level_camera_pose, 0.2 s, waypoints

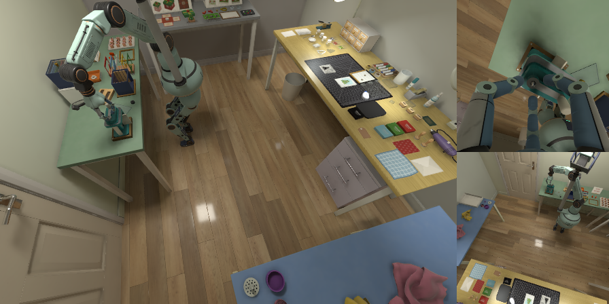R -658 759 686, -1 100 -1, -27 1 96, 39, tips 0 -26 146, 25 14 147, -24 14 147. Base. Camera 1760, 1 86 51, 100 -1 0
R336690422499600499473501596039t500500500i500500500m500500500 B500500500

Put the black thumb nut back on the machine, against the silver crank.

R336681424499600499467501594037t500499500i499499500m501499500
